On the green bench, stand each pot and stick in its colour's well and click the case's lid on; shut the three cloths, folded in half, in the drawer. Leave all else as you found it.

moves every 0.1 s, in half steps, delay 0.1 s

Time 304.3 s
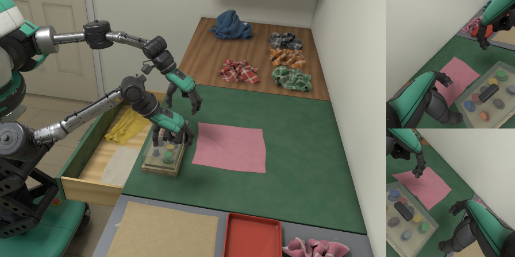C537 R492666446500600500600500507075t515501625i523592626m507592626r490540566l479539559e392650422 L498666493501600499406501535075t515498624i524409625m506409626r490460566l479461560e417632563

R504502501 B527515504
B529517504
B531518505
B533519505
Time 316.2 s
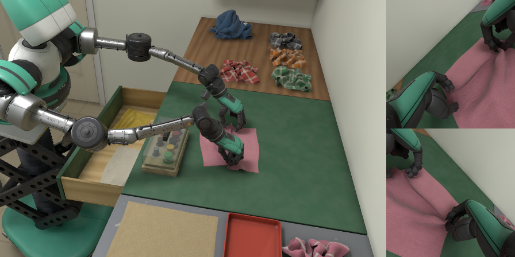C537 R539698463501600500600499510000t518545621i524558625m505554624r490543556l478542551e432660445 L544697510501600500405501531037t515478624i523426626m507426625r490459562l479461559e453646570

L494496501r500500502
L494500501r500500502
L494500501r500500502
L494500503500500498500
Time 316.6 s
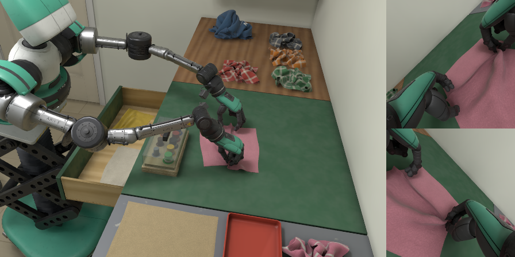C537 R539698463501600500600499510000t518545621i524558625m505554624r490543556l478542551e432660445 L543696510502600500405502531042t515482624i523425625m507425626r490459565l478461560e453646572

L494500503r500501501
L494500501
hold
L498500500
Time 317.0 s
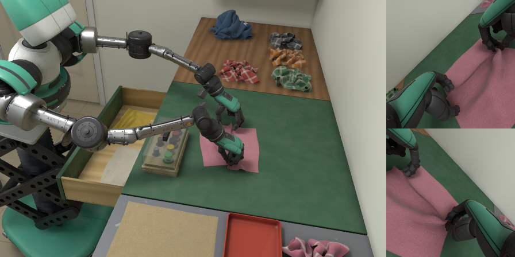C537 R539698463501600500600499510000t518545621i524558625m505554624r490543556l478542551e432660445 L541696511503600499405503531042t515482624i523425625m507425626r490460566l478461560e453646575

hold
hold
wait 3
L502500500
hold
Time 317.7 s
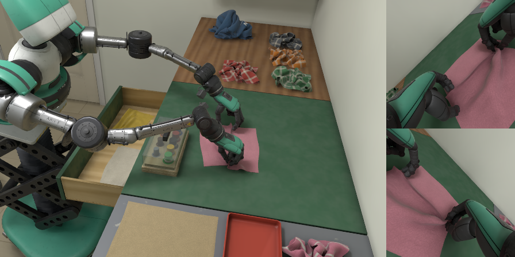C537 R539698463501600500600499510000t518545621i524558625m505554624r490543556l478542551e432660445 L541696511503600499405503531042t515482624i523425625m507425626r490460566l478461560e453646575

hold
L500500498
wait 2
L502502500
hold
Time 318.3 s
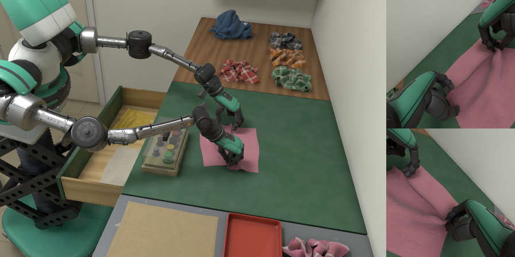C537 R539698463501600500600499510000t518545621i524558625m505554624r490543556l478542551e432660445 L541696511503600499405503531042t515482624i523425625m507425626r490460566l478461560e453646575

L504506499
L504506497
L502508498
L500508498
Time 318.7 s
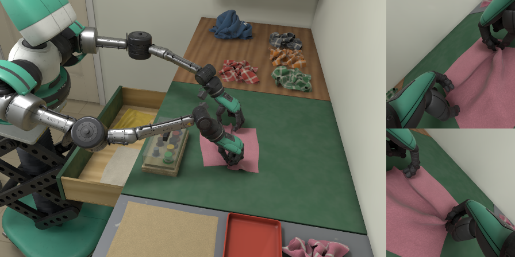C537 R539698463501600500600499510000t518545621i524558625m505554624r490543556l478542551e432660445 L542698511503600499405503531042t515482624i523425625m507425626r490460566l478461560e453646574

L500508500
L500506500
hold
hold
L504504499t500495500i500505500m500506500
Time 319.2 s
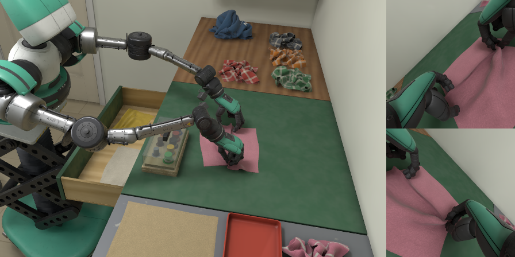C537 R539698463501600500600499510000t518545621i524558625m505554624r490543556l478542551e432660445 L542698511503600499405503531042t515482624i523425625m507425626r490460566l478461560e453647574

hold
L506504499i500505500m500506500
L506504499t500499500i500505500m500506500
L508504499m500506500
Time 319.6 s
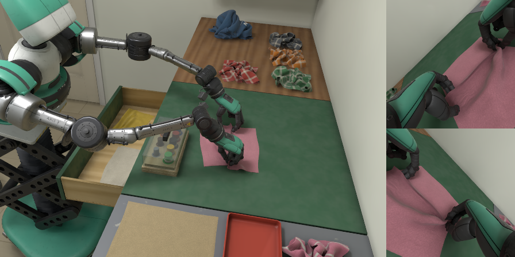C537 R539698463501600500600499510000t518545621i524558625m505554624r490543556l478542551e432660445 L543698510502600499405502531035t515481625i523431625m507431626r490460566l478461560e453647573

L508504499i500505500m500506499
Li500505500m500506499
L506506497i500505500m500506500
L506506497i500505500
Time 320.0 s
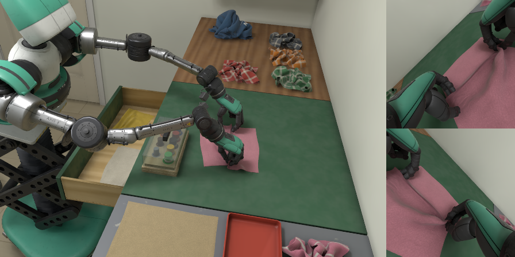C537 R539698463501600500600499510000t518545621i524558625m505554624r490543556l478542551e432660445 L543698510502600499405502531031t515484625i523437625m507439625r490460566l478461560e453647571

L508506499i500505500m500505500
L508504499i500505500m500506500
L508506499i500505500m500506500
L508506499i500505500m500506500
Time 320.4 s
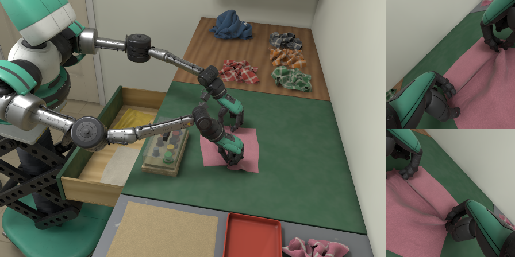C537 R539698463501600500600499510000t518545621i524558625m505554624r490543556l478542551e432660445 L545698510502600500405502531026t514487625i524444626m507447626r490460566l478461560e453647569

L508506499i500506500m500506500
L508506499i500506499m500505499
L506506499i500506498
L504506499t501481497i499505498m499505497r500500499l500500499
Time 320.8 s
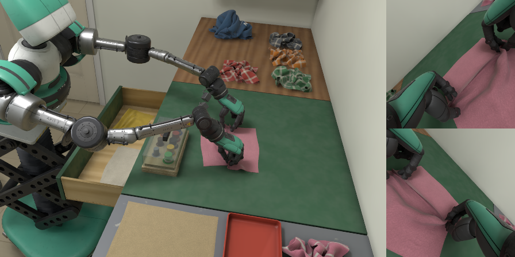C537 R539698463501600500600499510000t518545621i524558625m505554624r490543556l478542551e432660445 L545698509502600500405502531021t514487625i524451625m507452625r490460566l478461560e452647567

Lt502470494i497508497m498509495r500500497l501500497
Lt503464490i496511495m498512493
Lt503474492i497510496r500500497l501499497
Lt502477492i497511495r500500497
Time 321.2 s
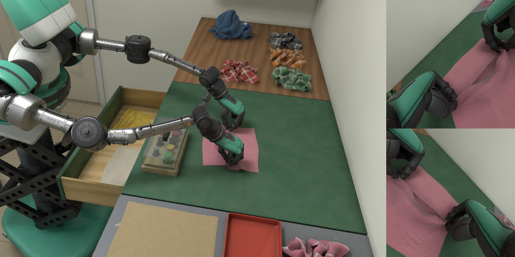C537 R539698463501600500600499510000t518545621i524558625m505554624r490543556l478542551e432660445 L546698509503600499405503531000t516469623i521455624m506457623r490460563l479461557e452647567

L503504504t502477491i498512494r500500497l500500498
L503504504t502475491r500500497l500500498
Lr500500497l500499498
Lr500499497l500499498
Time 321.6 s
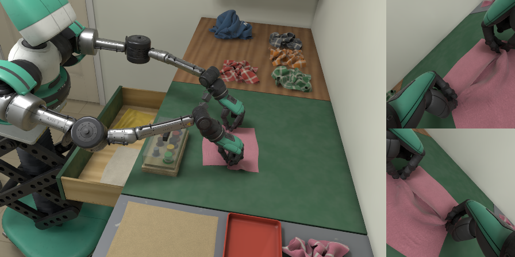C537 R539698463501600500600499510000t518545621i524558625m505554624r490543556l478542551e432660445 L546698509503600499405503531000t516468623i522455624m506457623r490460560l479460554e452647567

Ll500499498
L503502504l500499498
R500502500 L503500504r500499499
R500498500 L502496502
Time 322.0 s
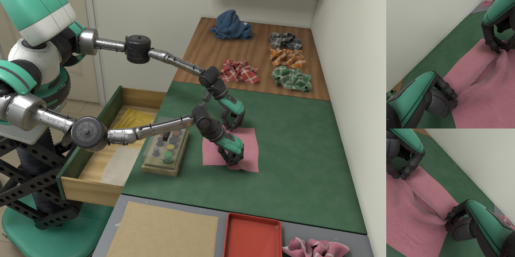C537 R539698463501600500600499510000t518545621i524558625m505554624r490543556l478542551e432660445 L546698509503600499405503531000t516468623i522454624m506457624r490459557l478459552e452647567

R500494500 L500492502r499499499
R500488498 L500488502r499499499
R500484500 L498484500r500499499
R500482500 L498482498r500498499
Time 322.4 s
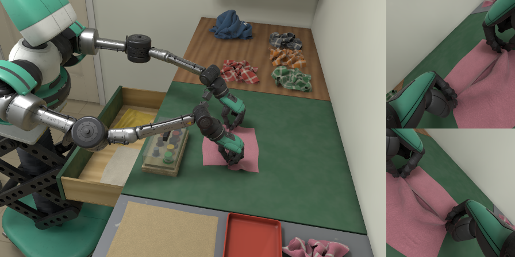C537 R539696463500600500600500510000t518545621i524558625m505553624r490543556l478542551e432659445 L546697509503600500405503531000t516468623i522454624m506457623r490458556l478458551e453647567

R498484500 L498484498
R498486500 L500486500
R500488500 L500486500
R500490500 L500490500
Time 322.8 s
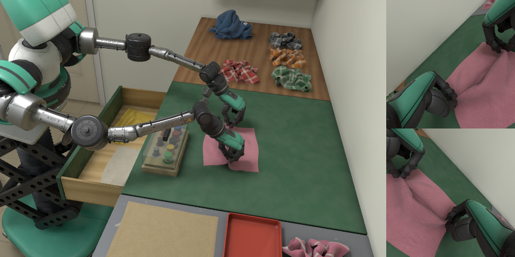C537 R539693463500600500600500510000t518545621i524558625m505553624r490543556l478542551e432658444 L546693509503600499405503531000t516467623i522454624m506457623r490457556l478458551e453645568

R500494502 L498494500
R500496500
hold
hold
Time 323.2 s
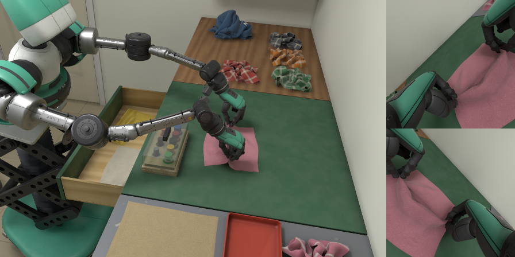C537 R539692463500600500600500510000t518545621i524558625m505553624r490543556l478542551e433657445 L546692509503600499405503531000t516467623i522454624m506457623r490457556l478458551e453645568

hold
R498496500 L500496500
R498492500 L500490500
R500484500 L498482498
R500474500 L498476498
R498468502500500498500 L498470500
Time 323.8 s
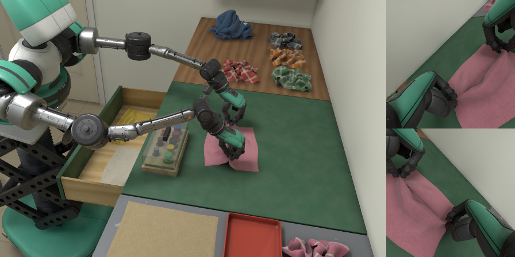C537 R539690463500600500600500510000t518545621i524558625m505553624r490543556l478542551e433656445 L546690509503600499405503531000t516467623i522454624m506457623r490457556l478458551e453643568

R498466502 L498466502
R498464500500500498500 L498462500
R500464500 L498462500
R500464498 L498464500
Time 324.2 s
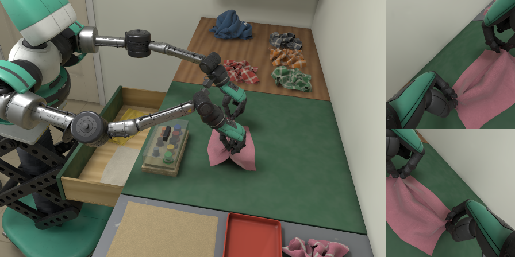C537 R539684463501600500600499510000t518545621i524558625m505553624r490543556l478542551e433654444 L546684509503600499405503531000t516467623i522454624m506457623r490457556l478458551e453641568

R498464500500500498500 L498464500500500498500
R498462500e501480494 L498464500
R498462500e502476498 L496464501t502476491
R496462501500500498500 L496460501
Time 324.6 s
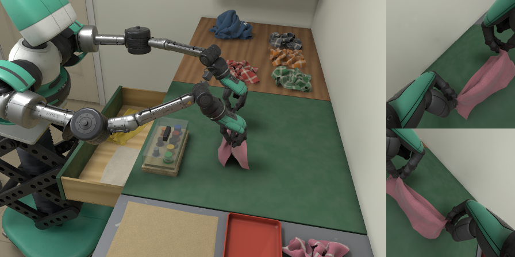C537 R539676463503600499599497510000t518545621i524558625m505553624r490543556l478542551e433651444 L545677509503600499405503531000t516467623i522454624m506457623r490457556l478458551e453638568

R494458503 L494458501500500498500
R492452501499500496500 L493454503499500496500e497474517
R492446501499500494500 L491446504499502494500
R488444502499500492500 L488442502499502492500
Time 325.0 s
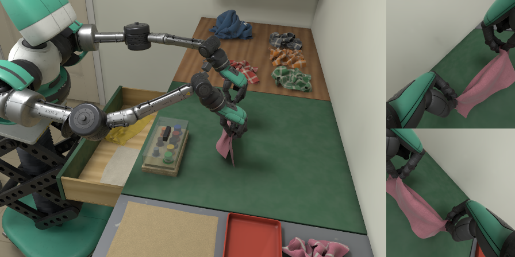C537 R538668463504600499599496510000t518545621i524558625m505553624r490543556l478542551e433647443 L544668509505600499405505531000t516467623i522454624m506457623r490457556l478458551e452634569

R486442503499500492500 L488444500499502492500
R488444502499502492500 L488444502499500492500
R488444502499502494500 L486444503499500494500
R486444503499500494500 L487444505499502494500
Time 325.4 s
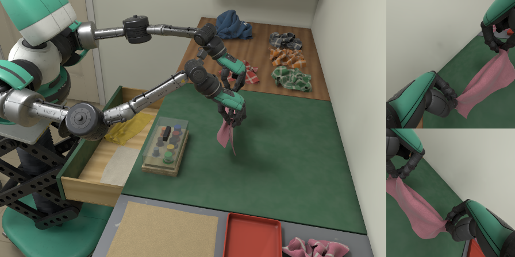C537 R536656463510599498599490509000t518545621i524558625m505553624r490543556l478542551e433645440 L542656510510599498406511532000t516467623i522454624m506457623r490457556l478458551e452629574

R482444503499500492500 L482446503499502492500
R474448505499502492500 L474450505499500492500
R463456507499502492500 L463454507499500492500
R449468510499500492500e482512461 L451468509499502494500e490484555
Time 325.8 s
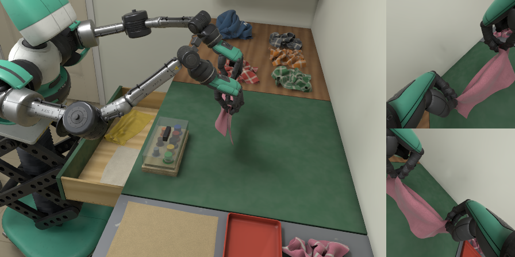C537 R532644464516599497598484508000t518545621i524558625m505553624r490543556l478542551e431643436 L538644511516599497407517532000t516467623i522454624m506457623r490457556l478458551e450624581

R439482511499500494500e479520455 L441480511499502494500e487486561
R433492513499500496500e478524457 L435490512499500494500
R433498513499500496500 L433498513499500496500
R433498513499500496500 L435498512499502496500
